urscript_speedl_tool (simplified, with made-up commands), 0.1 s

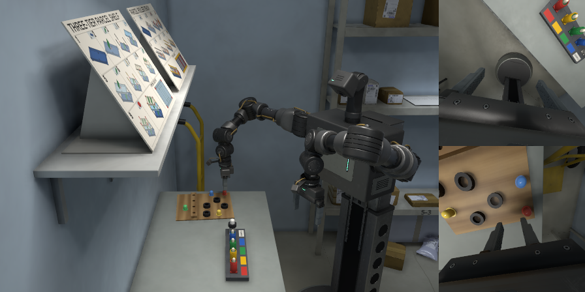R 23 981 1863, 1 100 -1, -6 1 100, 37. L 317 774 1250, 0 100 0, -50 0 87, 110. Base. Camera 1060, 0 37 93, 100 1 0

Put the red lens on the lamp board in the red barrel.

right: speedl(in_tool([-0.001, 0.088, 0.049, 0.00, 0.00, 0.00]), a=5)
right: rq_move(169)
left: speedl(in_tool([0.000, 0.000, 0.000, 0.00, 0.00, 0.00]), a=5)
left: rq_move(0)
set_base([0.000, 0.000, 0.00])
